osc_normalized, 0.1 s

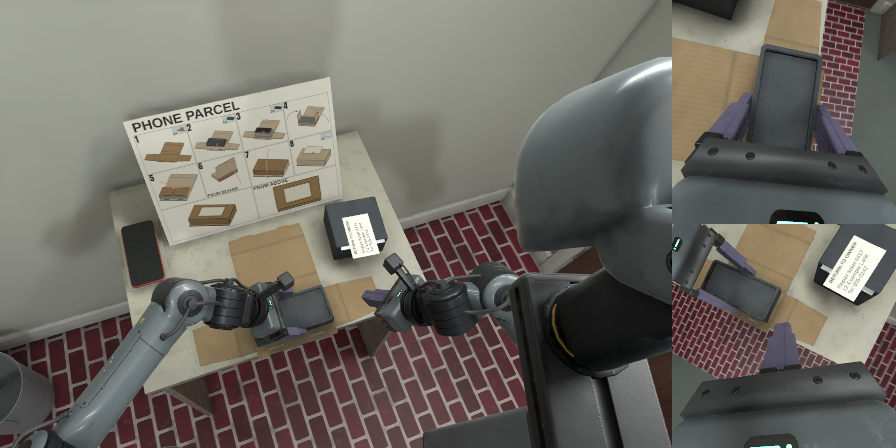R 381 17 944, 33 47 -82, 82 -57 0, 0. L 376 170 846, 20 -54 -82, -94 -34 0, 81. Base. Camera 94 154 1826, 45 -7 -89, 0 -100 8

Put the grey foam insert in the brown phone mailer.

[0.000, 0.000, 0.000, 0.000, 0.000, 0.000, 1.00, -0.001, 0.001, -0.028, 0.002, -0.007, -0.007, -0.70, 0.000, 0.000, 0.000]
